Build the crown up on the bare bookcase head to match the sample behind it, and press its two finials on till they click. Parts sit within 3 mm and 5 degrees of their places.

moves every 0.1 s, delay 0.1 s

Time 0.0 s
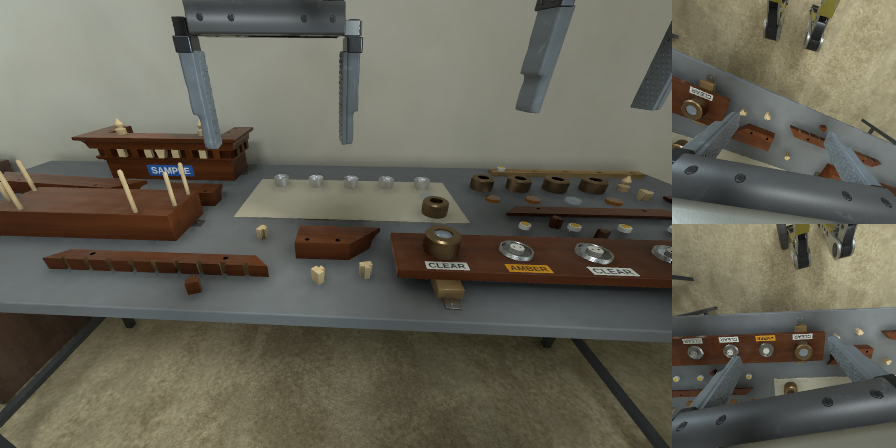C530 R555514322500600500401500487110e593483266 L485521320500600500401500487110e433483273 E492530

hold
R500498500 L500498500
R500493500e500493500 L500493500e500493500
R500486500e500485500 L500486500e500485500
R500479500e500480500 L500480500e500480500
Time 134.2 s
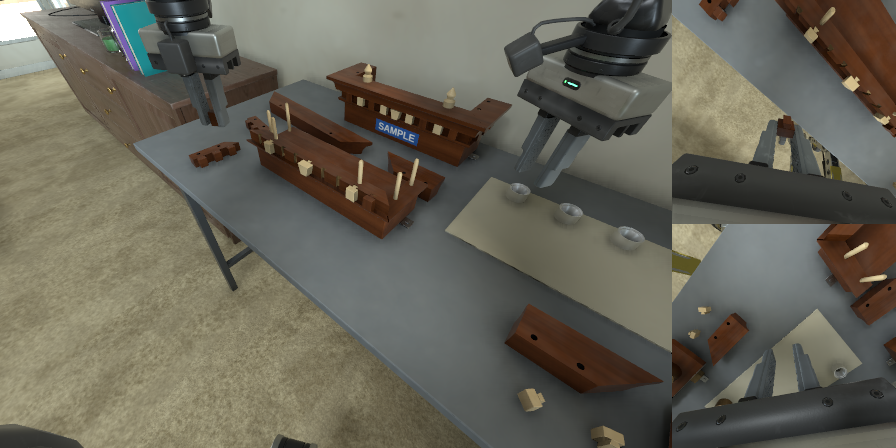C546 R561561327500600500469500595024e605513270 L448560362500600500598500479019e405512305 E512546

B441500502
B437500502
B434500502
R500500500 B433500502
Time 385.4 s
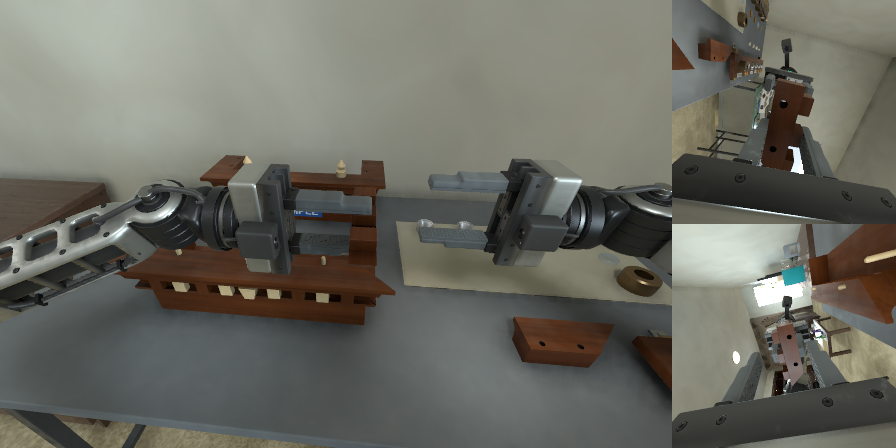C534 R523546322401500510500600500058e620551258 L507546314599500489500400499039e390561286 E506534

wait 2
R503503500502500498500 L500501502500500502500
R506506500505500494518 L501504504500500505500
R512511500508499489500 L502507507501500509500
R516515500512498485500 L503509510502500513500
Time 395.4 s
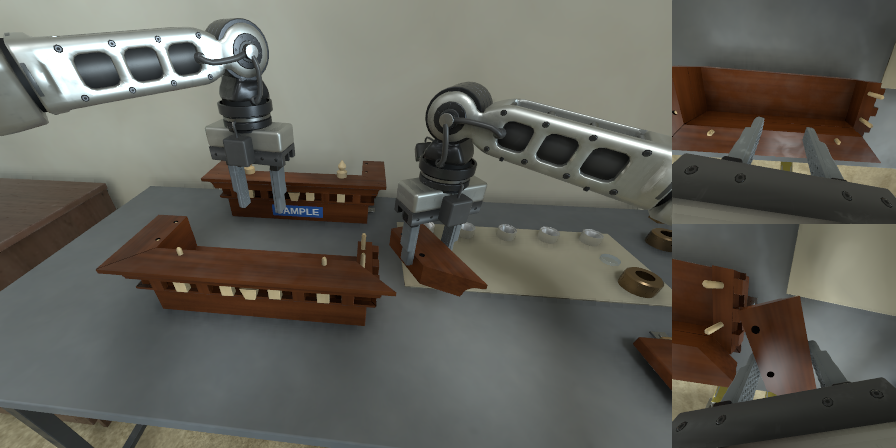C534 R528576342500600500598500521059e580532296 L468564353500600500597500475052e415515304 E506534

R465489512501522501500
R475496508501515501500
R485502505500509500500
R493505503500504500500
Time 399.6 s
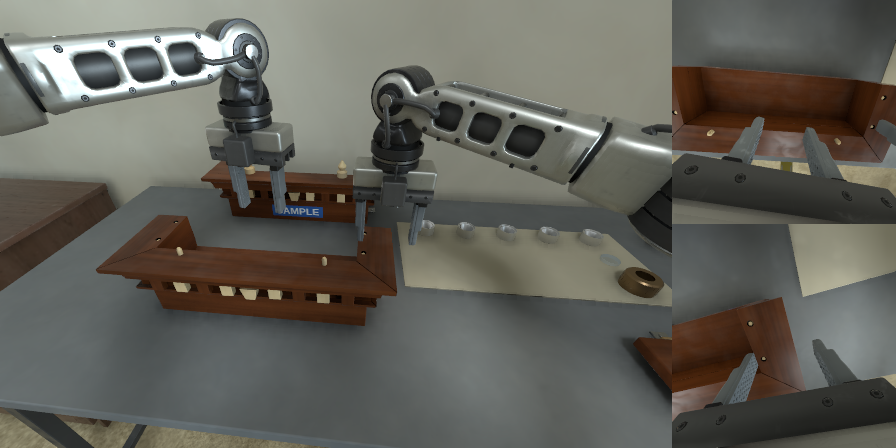C534 R522573346500600500599500484072e574530298 L468564353500600500597500475052e415515304 E506534

R544485496500509500500
R548486495500509500500
R546487495500508500500
R540489496499508500500
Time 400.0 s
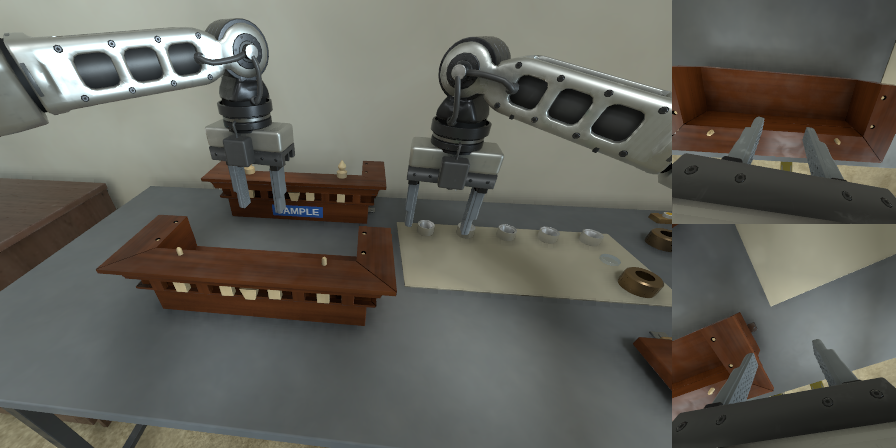C534 R542566344500600501596500472072e589528292 L468564353500600500597500475052e415515304 E506534

R531492497499506500500
R521495498500504500500
R511497498
R504498499
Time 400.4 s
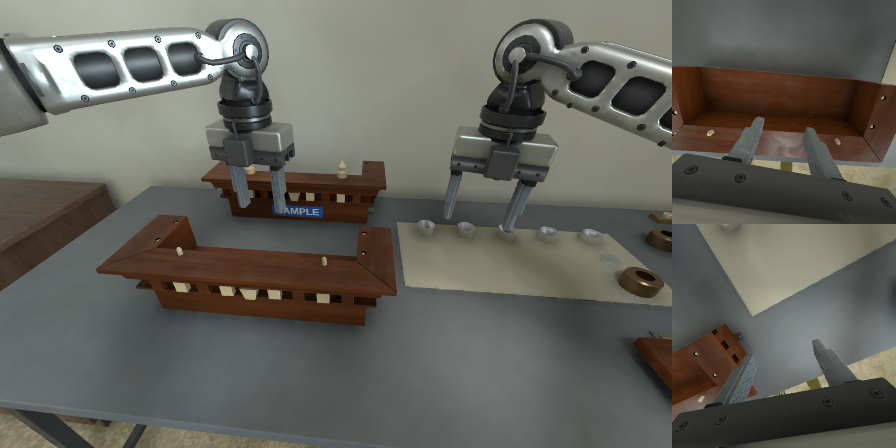C534 R552564343500600500594500465072e594528288 L467564353500600500597500475052e415515304 E506534

hold
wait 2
B499500499
B499500494
B500500488
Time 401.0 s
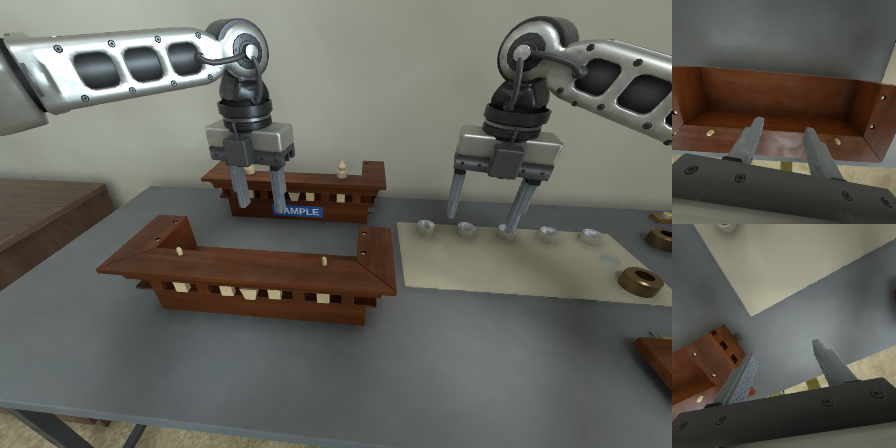C534 R552564343500600500594500465072e595527288 L468564353500600500597500475052e415515304 E506534

B500500482
B500500476
R501500500 B500500469
R501500500500501500500 L501500500 B500500463
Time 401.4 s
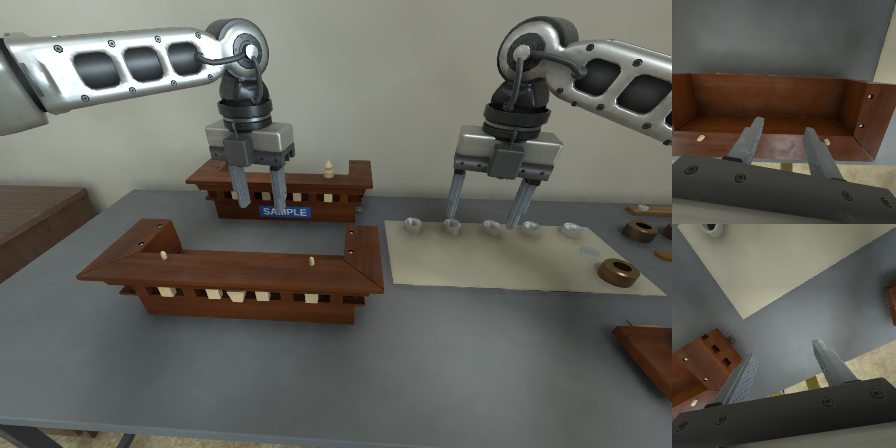C534 R552563343500600500594500465072e596528287 L468564353500600500597500475052e416515305 E506534

B500500458
B500500453
B500500448
R501500500 L501500500 B500500443
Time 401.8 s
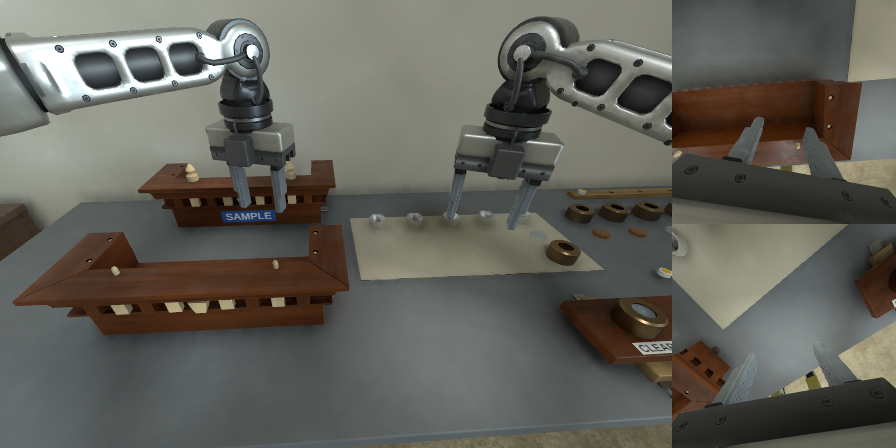C534 R552564343500600500593500464072e596528286 L468564353500600500597500475052e417515306 E506534

B500500439
B499500435
R500500499 B499500431
R500500499 B500500427
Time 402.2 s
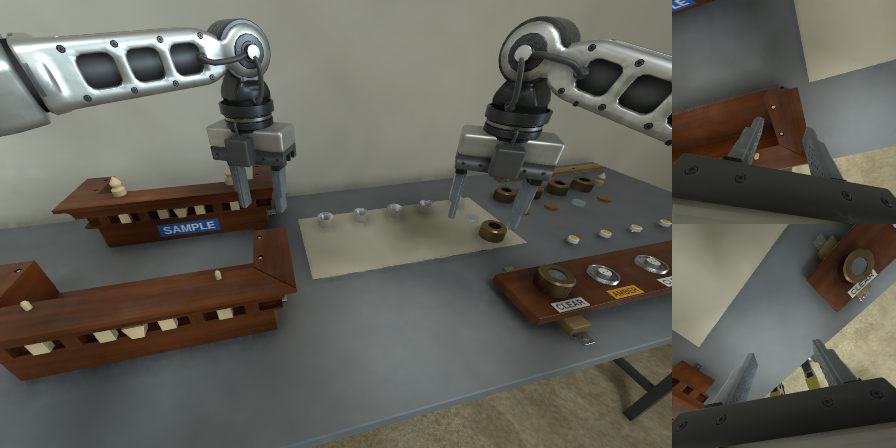C534 R552564343500600500593500464072e597528285 L468564353500600500597500475052e418515307 E506534

B500500424
B500500422
B499500420
B499500418
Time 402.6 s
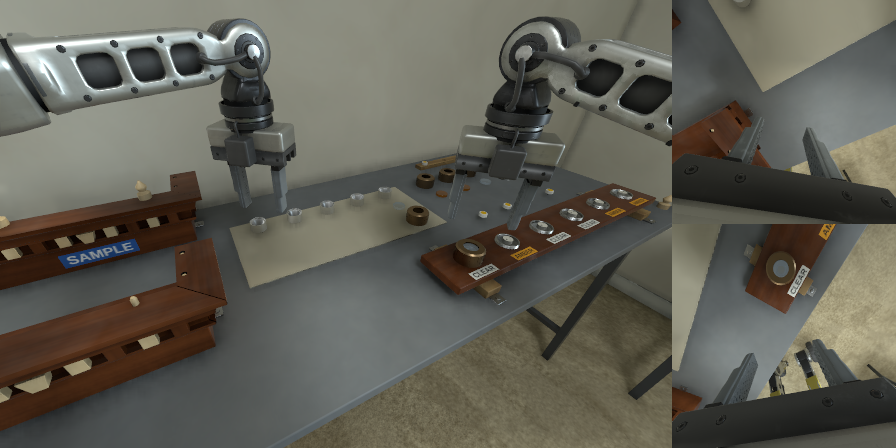C534 R552564343500600500593500464072e597528285 L468564354500600500597500475052e418515307 E506534

B500500417
B500500417
B500500417
L501499500 B499500417
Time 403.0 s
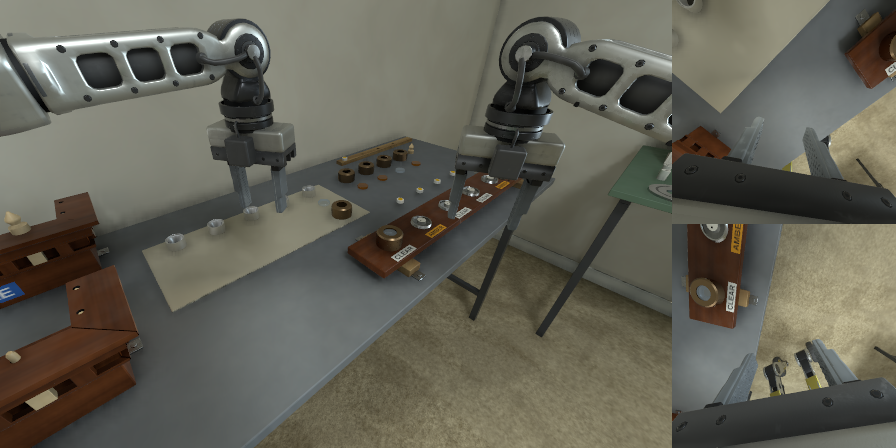C534 R552564343500600500593500464072e597528284 L468564353500600500597500475052e418515307 E506534

B499500417
L500500500 B500500419
B500500421
R500500500 B500500423
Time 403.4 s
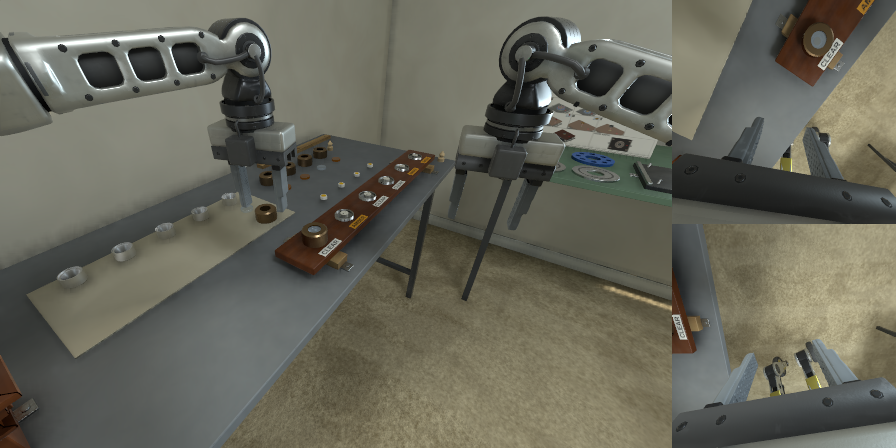C534 R552564343500600500593500464072e597528285 L468564354500600500597500475052e418515307 E506534

B500500425
B499500428
B499500431
B500500435
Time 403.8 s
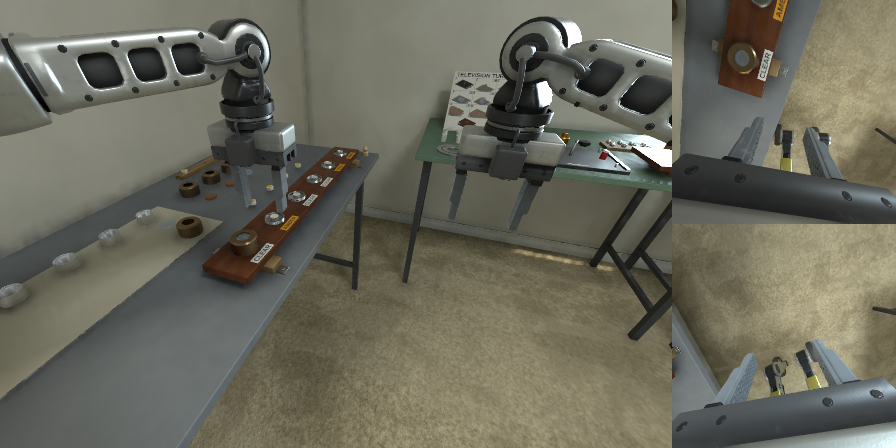C534 R552564343500600500593500464072e597528285 L468564354500600500597500475052e418515306 E506534

B500500440
L499500500 B500500445
R499500500 B500500449
B500500454
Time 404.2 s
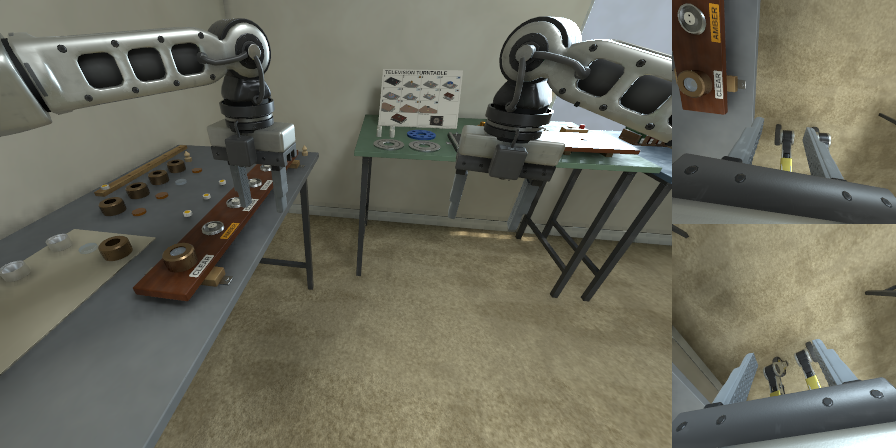C534 R552564343500600500593500464072e596528286 L468564354500600500597500475052e417515306 E506534

B499500459
B499500465
B500500471
L499500500 B500500478
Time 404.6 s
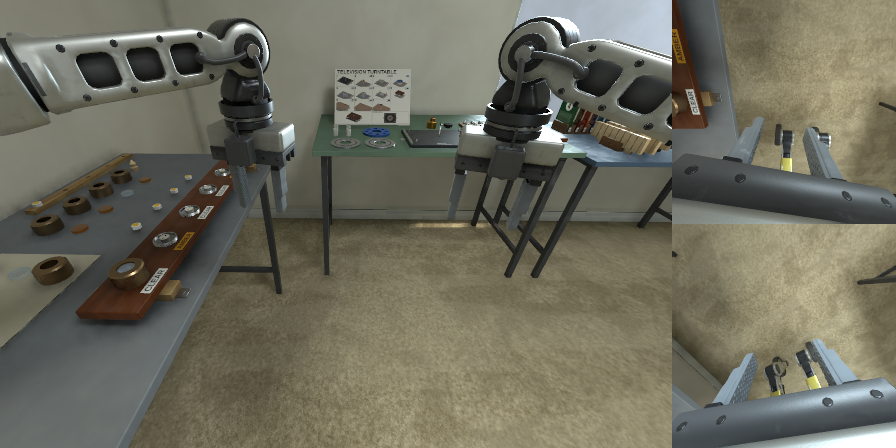C534 R552564343500600500593500464072e595528287 L468564354500600500597500475052e416515305 E506534

R499500501 B500500484
L499500500 B500500489
R499500500 L499500500
hold
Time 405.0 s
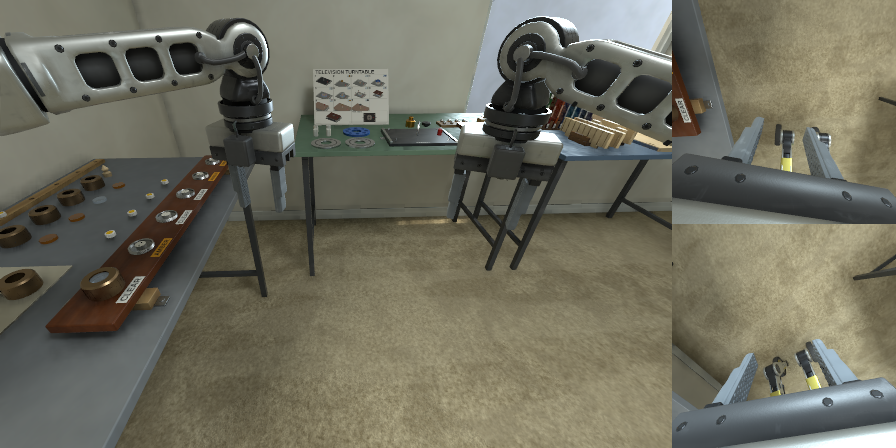C534 R552564343500600500593500464072e595528288 L468564354500600500597500475052e415515304 E506534

hold
hold
hold
B501500500
B504500501
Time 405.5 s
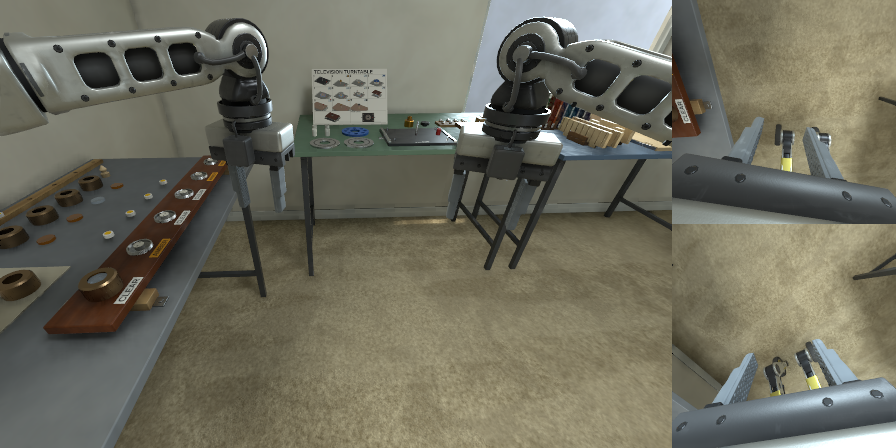C534 R552564343500600500593500464072e595528288 L467564354500600500597500475052e415515304 E506534

B509500503
B515500505
B521500507
B526500508
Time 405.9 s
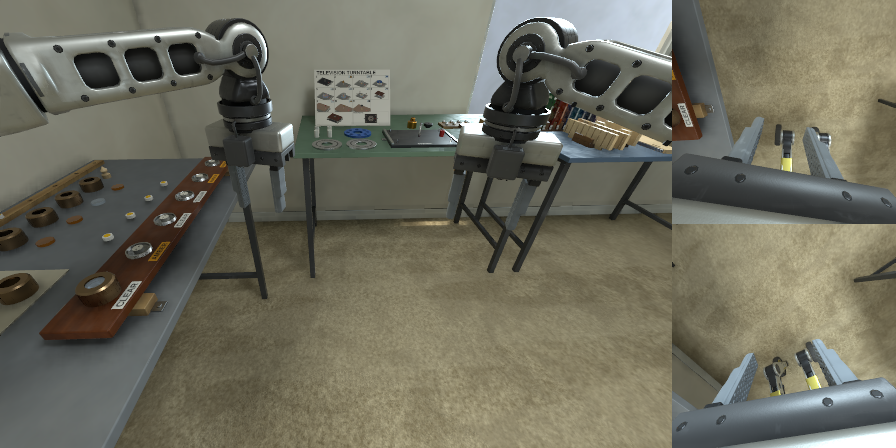C534 R552564343500600500593500464072e595528288 L468564354500600501597500475052e415516304 E506534

B531500510
B535501511
B540501513
B544501514
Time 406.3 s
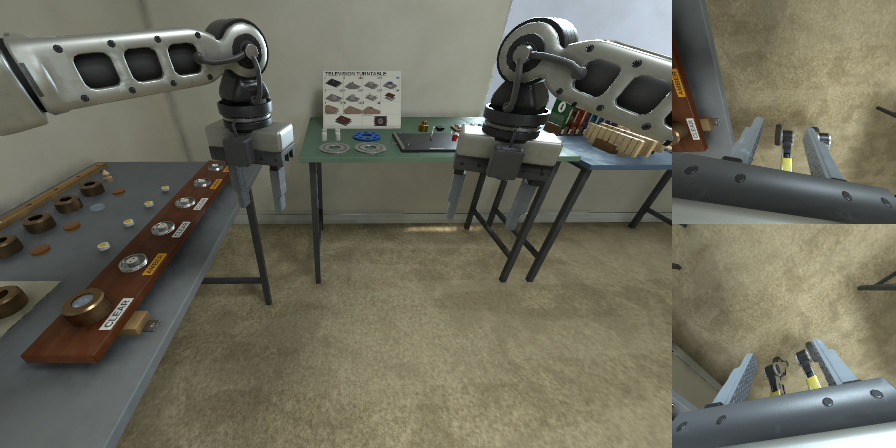C534 R552564343500600500593500464072e595528288 L467564354500600501597500475052e415516304 E506534

B548500515
B552500516
B556501518
B559501519
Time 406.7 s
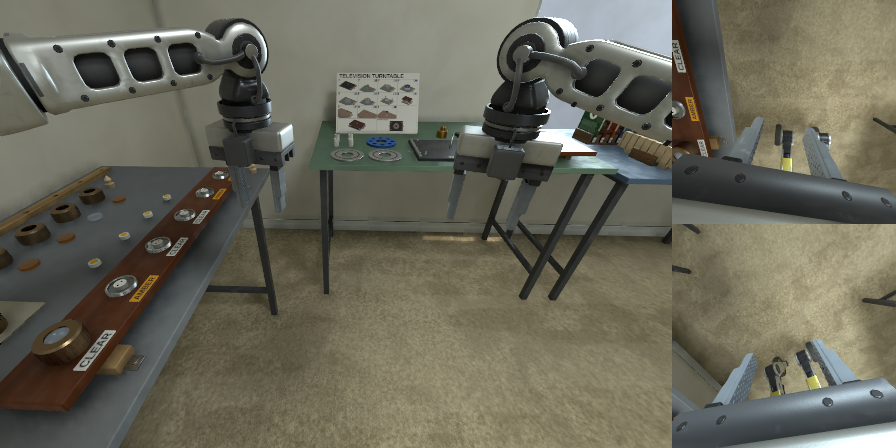C534 R552564343500600500593500464072e594528288 L467563354500600501597500475052e415516304 E506534

B562501520
L500500500 B565501521
B567502521
R499500501 B569502522
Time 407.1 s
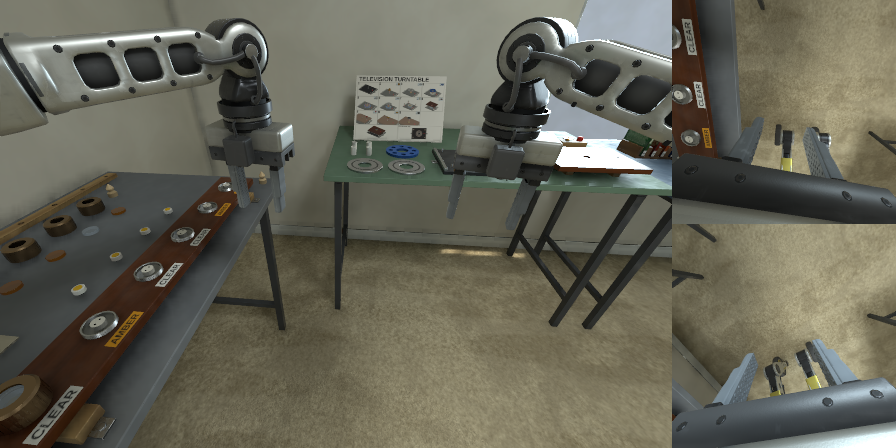C534 R552564343500600500593500464072e594528288 L467564353500600500597500475052e415515304 E506534

B571502523
B572501523
B572501523
B573501523
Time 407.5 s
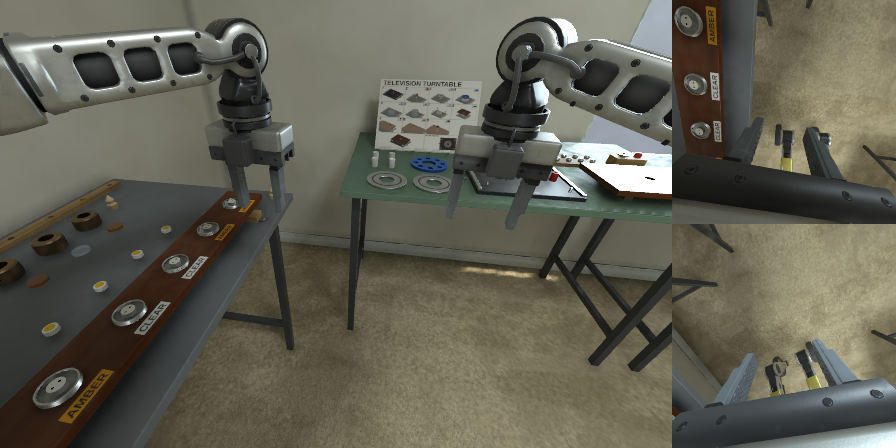C534 R552564343500600500593500464072e594527288 L467564353500600500597500475052e415515304 E506534

B573502523
B573502523
B572502523
B570501523
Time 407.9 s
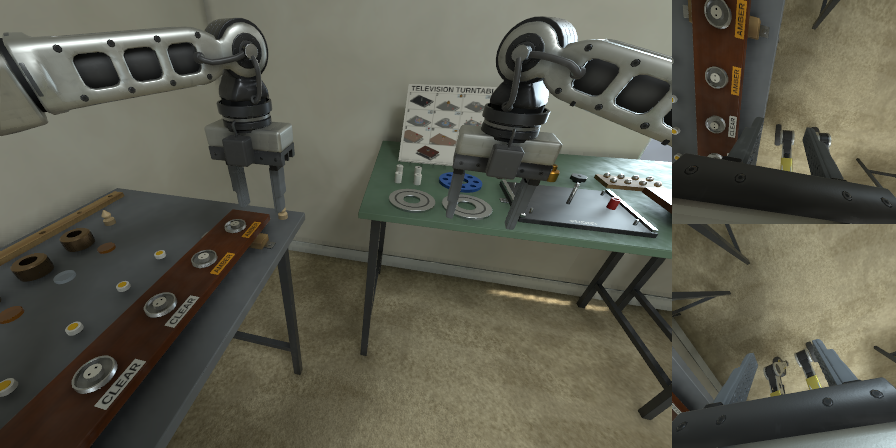C534 R552564343500600500593500464072e594527288 L467564353500600500597500475052e415515304 E506534

B569501522
B567501521
B565502521
B563502520
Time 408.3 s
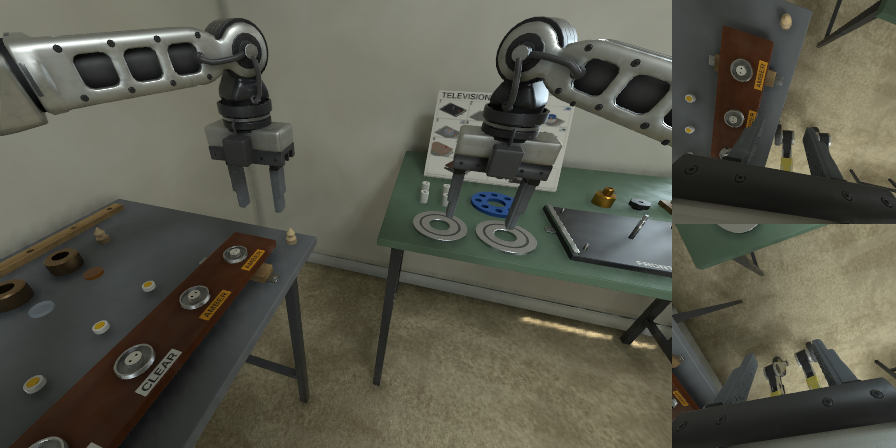C534 R552564343500600500593500464072e594527288 L467564353500600500597500475052e415515304 E506534

B560501519
B556500518
R501500499 B552501517
B549501516
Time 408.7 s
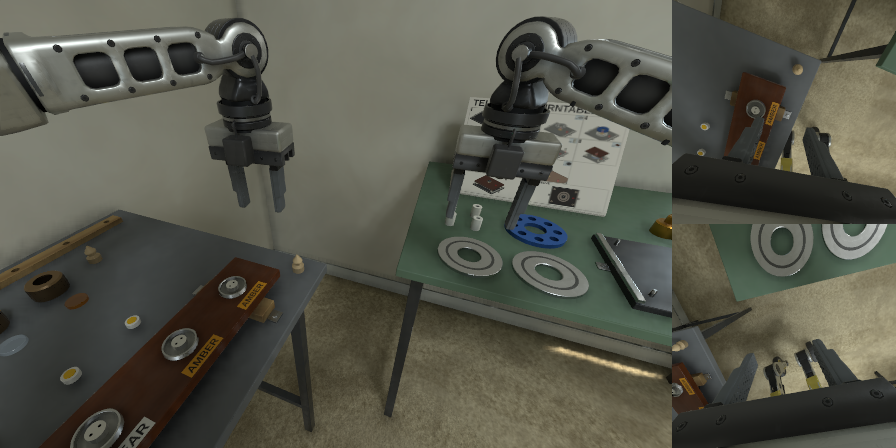C534 R552564343500600500593500464072e594528288 L467564353500600500597500475052e415515304 E506534

B545501514
B540500513
B535500511
B531500510
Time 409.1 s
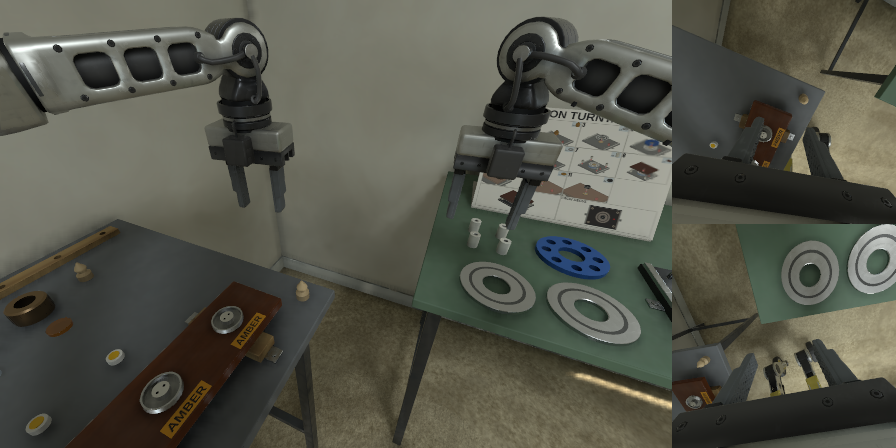C534 R552564343500600500593500464072e594528288 L467564353500600500597500475052e415515304 E506534

B526500508
B521500507
B516500505
B511500503
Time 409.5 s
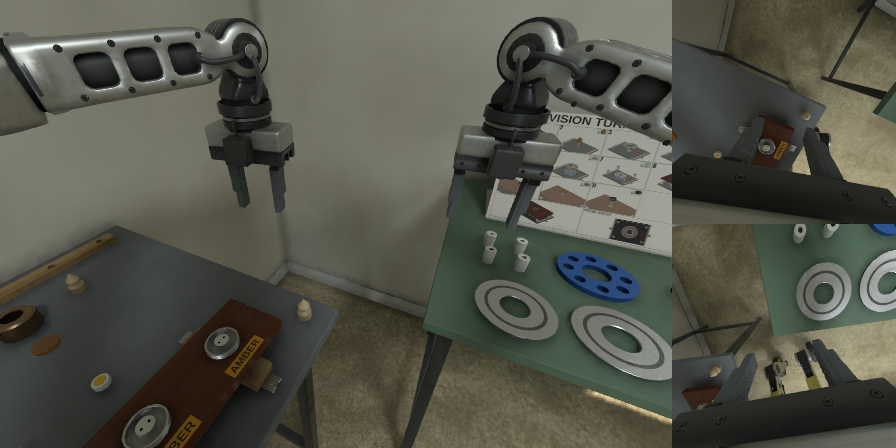C534 R552564343500600500593500464072e594528288 L467564353500600500597500475052e415515304 E506534

hold
hold
hold
hold
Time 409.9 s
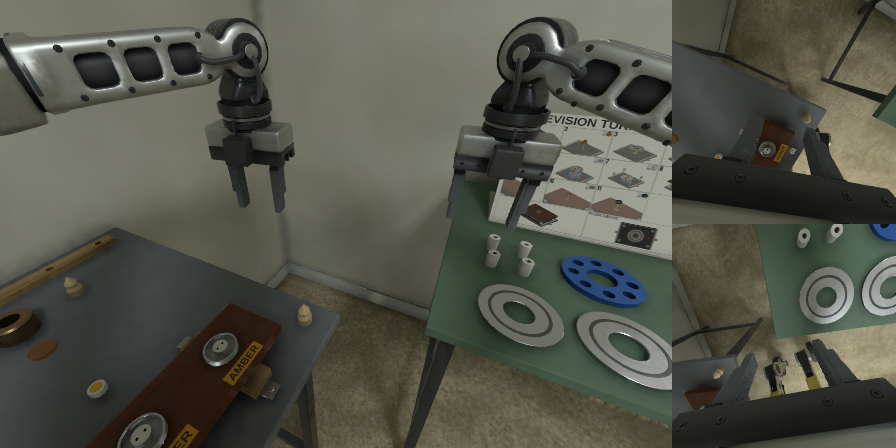C534 R552564343500600500593500464072e595528288 L467564354500600500597500475052e415516304 E506534

hold
hold
R499500500 L499500500
R495503500 L494502500
R489506499500500500464 L487505500500500500484
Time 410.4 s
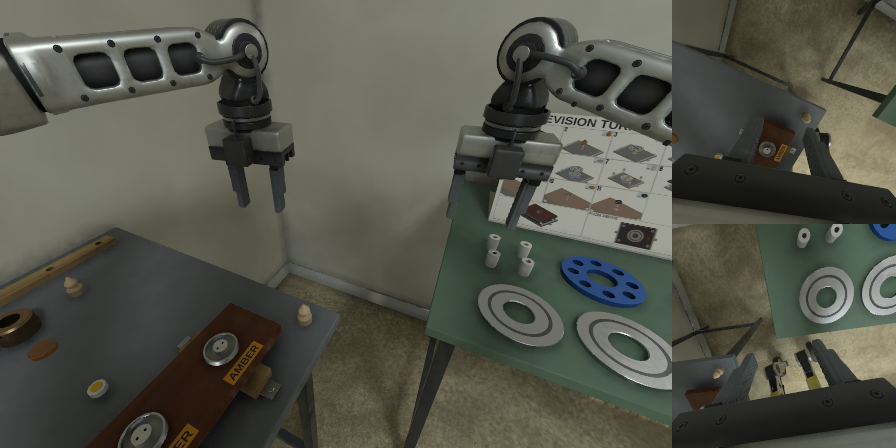C534 R551564343500600500593500464072e594528288 L467564354500600500597500475052e414516304 E506534

R480510499 L476509501
R472514499 L466512501
R463519499500499500500 L457515502500501500500
R458522498 L452517502
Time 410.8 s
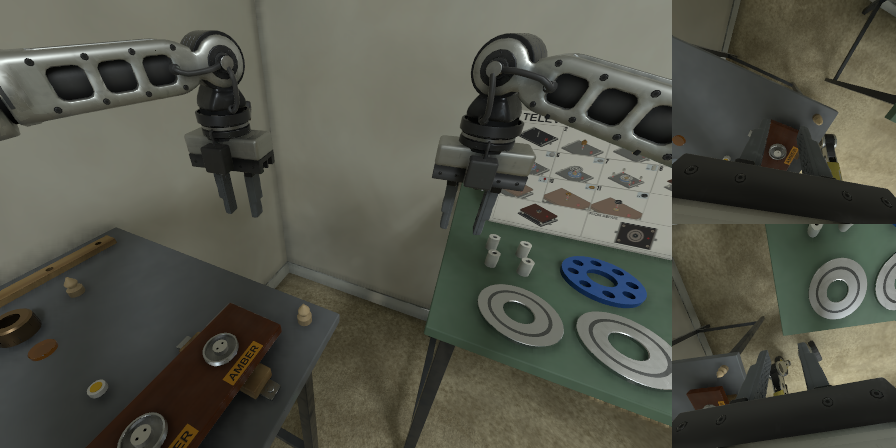C534 R541569343500600500593500464036e588530292 L455568354500600501597500475036e404519300 E506534

R456522498500499500500 L450517502
R456522498 L450517502
R456522498 L451517501
R457523498500499500500 L450518501500501500500
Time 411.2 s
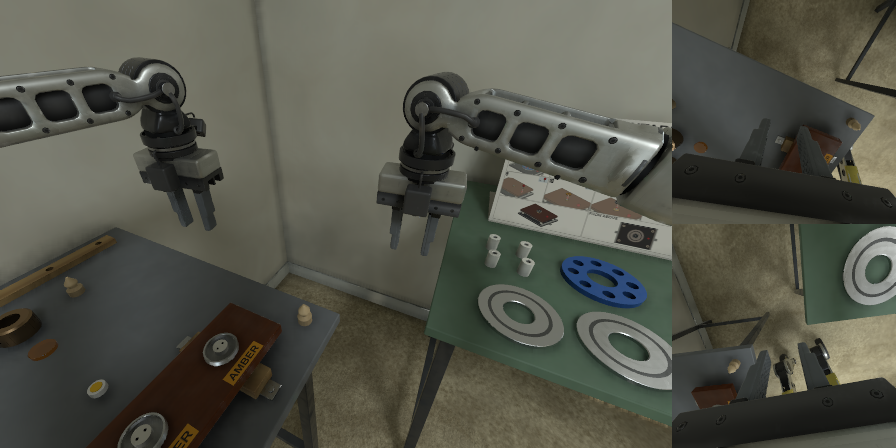C534 R522579342500600500594500466036e576534298 L433576355500600501597500474036e393525293 E506534

R457523498 L450517502e483507485
R457522498 L450517502
R456522498 L451517502
R457522498500499501500 L451518502500501501500
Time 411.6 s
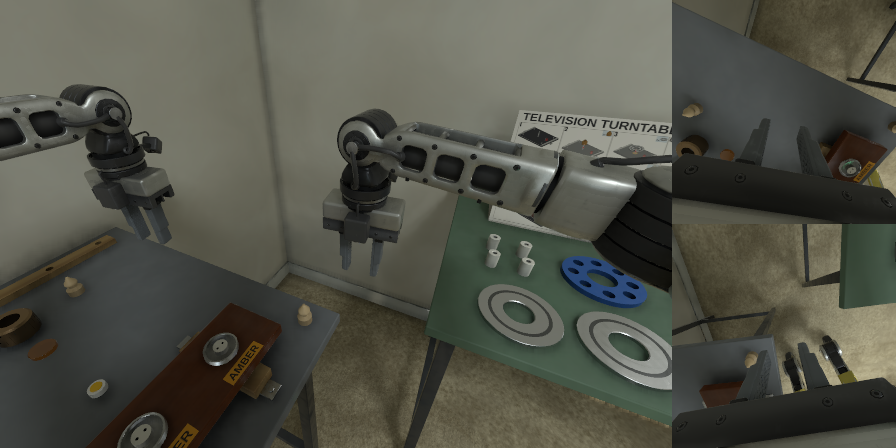C534 R503589341500600500594499466036e560539301 L411583356501600501596500473036e386529287 E506534

R462520498 L450517502
R468516499 L450517502
R477511499501500500500 L451517502500500500500
R486507500 L452517502
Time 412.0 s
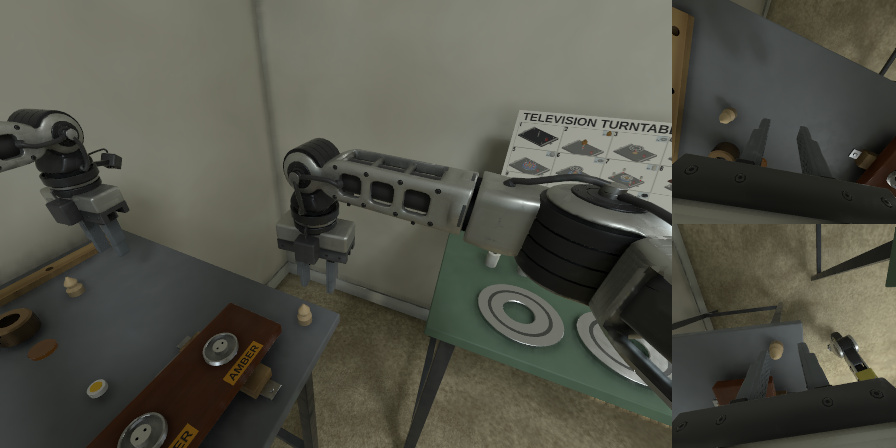C534 R487597340500600499595500467036e547542301 L389591356500600500596500472036e384533284 E506534

R494504500 L456515502500501500500
L462513502
L473509501
L484505501
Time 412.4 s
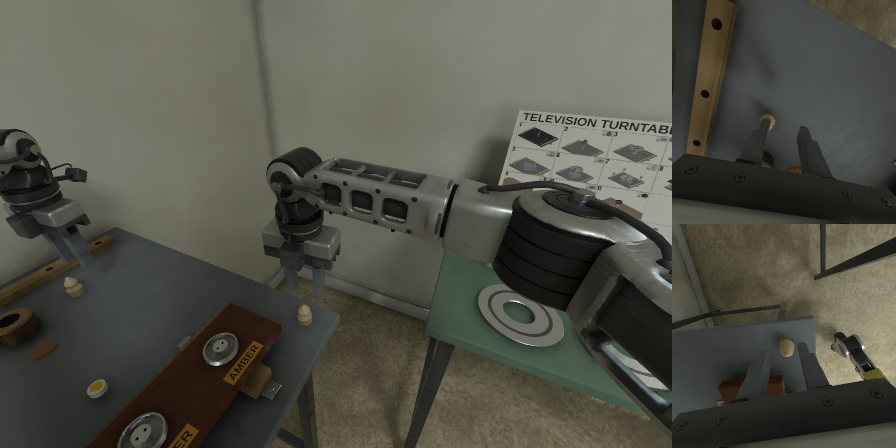C534 R484598340500600500595500467036e545543301 L370597357501600500596499472036e385536287 E506534

L493502501
hold
hold
hold
hold
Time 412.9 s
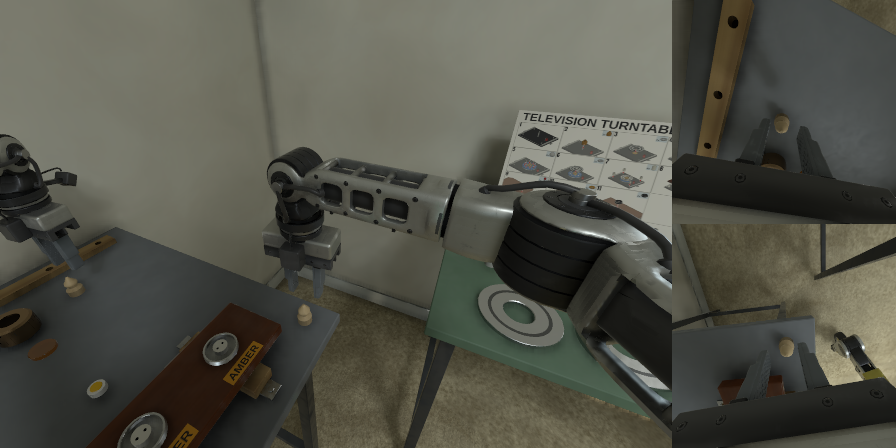C534 R485598340500600500594500467036e545543301 L368598357500600500596500471036e386537288 E506534

hold
R501500501
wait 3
R498501496 L499502496500501500500
R497504492 L498505492
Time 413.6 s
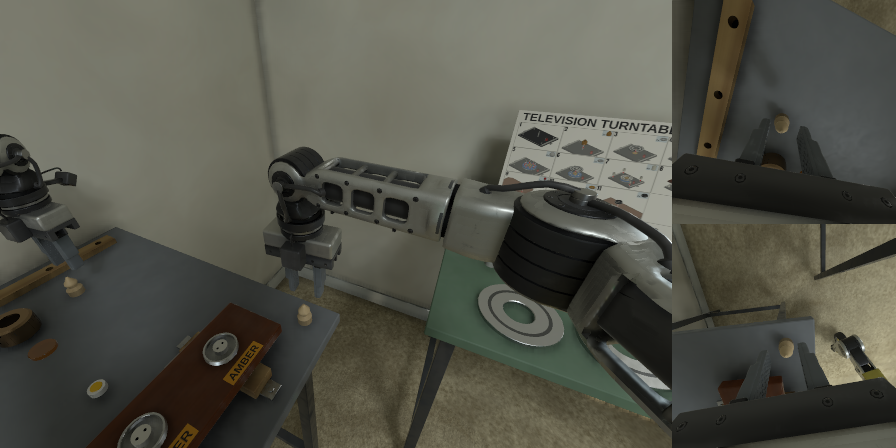C534 R485598340500600500594500467036e546543301 L368598357500600500596500471036e385537287 E506534

R497511491 L497511491500501500500
R498517493 L498517492500501500500
R499520497 L499520496500501500500
R500520499 L500519499
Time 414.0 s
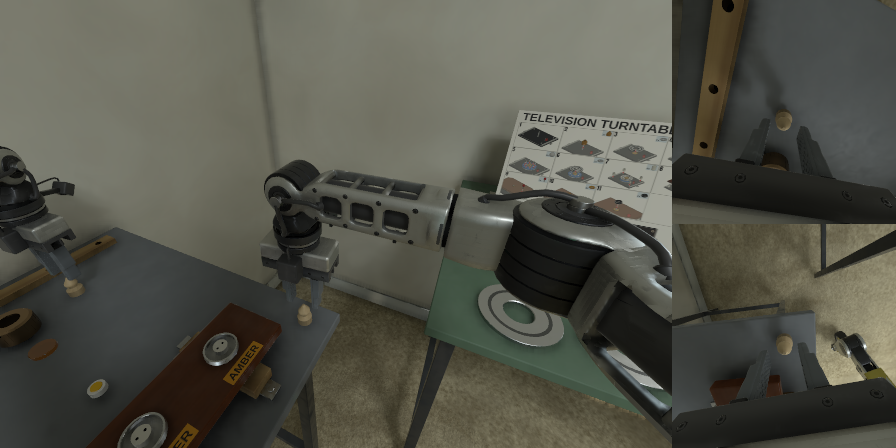C534 R484604337500600500594500467036e546546301 L367604354500600500595500470036e383539284 E506534

R500515500 L500515500
R500508500 L500508500
R500503500 L500503500
hold
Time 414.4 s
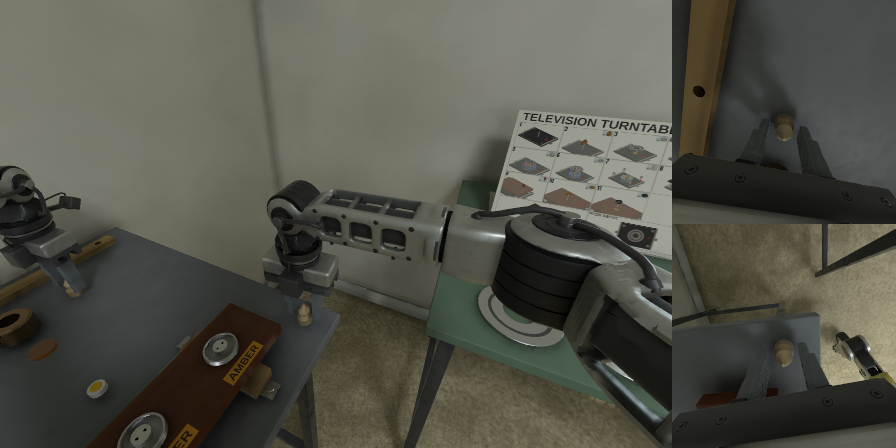C534 R484609337500600500594500467036e546548301 L367609353500600500595500469036e383541285 E506534

hold
R500500500500499500464 L500500500500500500464
hold
hold
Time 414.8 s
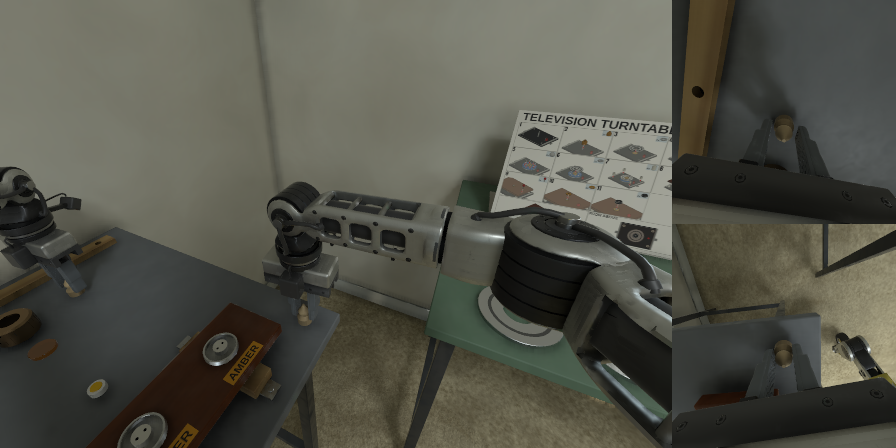C534 R484609337500600500595500468019e546548301 L367609353500600500595500469019e383541285 E506534

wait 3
R500496500 L500496500
R501491500 L501492500
R507484499 L506486500
R514478498 L511480499
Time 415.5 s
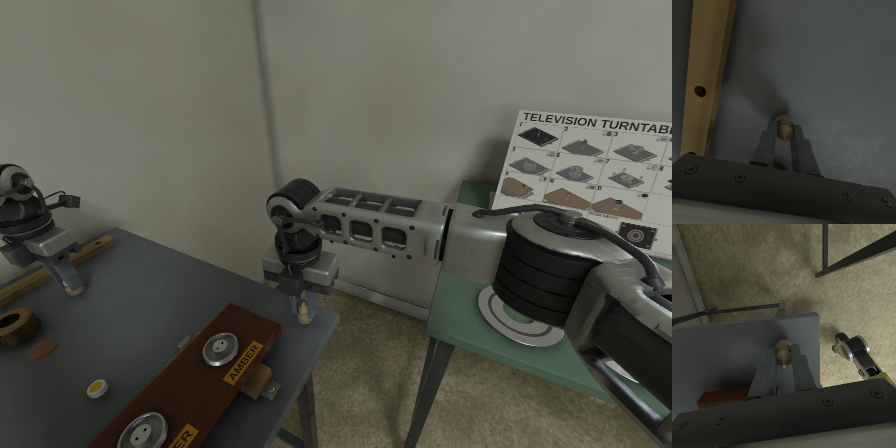C534 R484607337500600500595500468019e548546301 L367607353500600500595500469019e383539284 E506534

R524474498 L519475497e495485492
R532473497 L527472497
R538472496499499500500 L533472496
R541473495 L537472496499499500500
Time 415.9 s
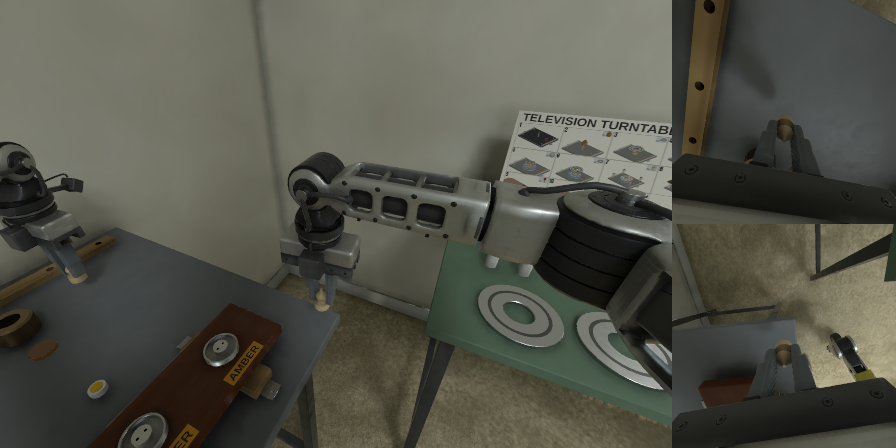C534 R496596336500600500595500468019e562541301 L377596353500600501595500469019e380534280 E506534

R542473496500499500500 L538472496
R542473496 L539472496
R541473496 L539472496
R541473496499499499500 L539472496500499499500
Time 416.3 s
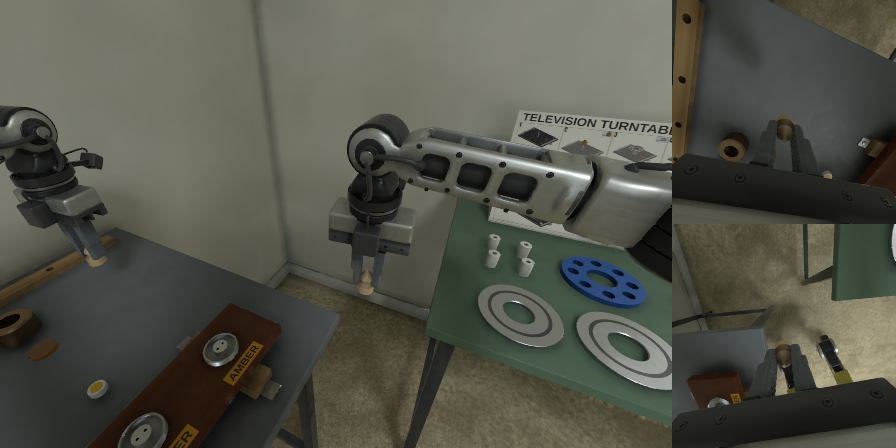C534 R514583334499600501595501470019e579535297 L394584351500600500595500470019e381530280 E506534

R542473495 L539472497
R541473495500499500500 L538472496
R541474496500499500500 L538472496e510485509
R541473496e527482480 L538473496500499500500
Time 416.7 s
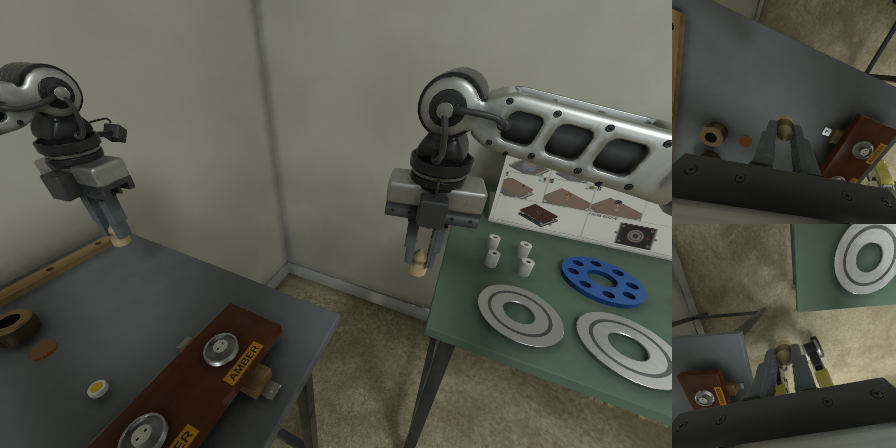C534 R533571332500600500596501471019e592530290 L411571349500600500596500471019e384525283 E506534

R538476496500499500500e523481481 L534476496
R532479497e518484483 L528480497
R523485498e511485487 L519486499
R514491499e506489492 L512492499
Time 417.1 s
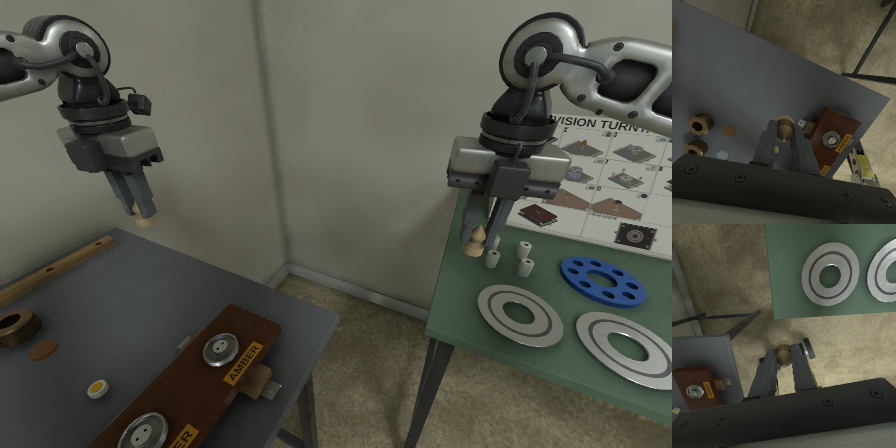C534 R548561330499600500596501472019e601523282 L424561347500600500596500472019e388520287 E506534

R506496500 L506496499
R502499500500500499500
hold
hold
